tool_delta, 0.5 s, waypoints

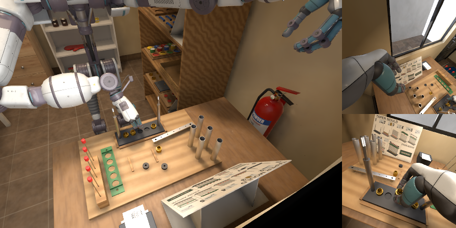R -136 710 630, 29 95 13, 42 0 -91, 10, tips 22 36 153, 24 77 154, 9 55 79. L 370 211 537, -53 85 4, -21 -18 96, 42, tips 22 -27 153, 30 -89 155, 6 -89 154. Base. Camera 807, 3 71 71, 100 -4 0

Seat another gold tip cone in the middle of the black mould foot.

R494500521500500500490t501513497i502489496m500500500 L501500500500500500501t500500500i500501500m500499501 B500500500
